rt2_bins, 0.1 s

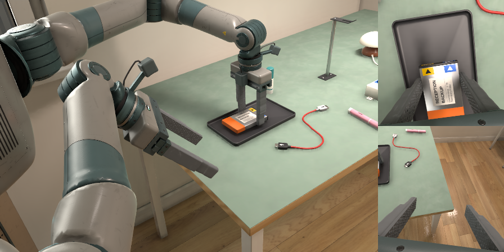R 486 181 183, 57 39 -72, 56 -83 0, 100. L 503 584 25, 1 1 -100, 80 -60 0, 74. Camera 685 -316 606, -34 76 -55, 93 34 -10

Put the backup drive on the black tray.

0 128 128 128 128 128 128 55 128 128 127 128 128 128 127
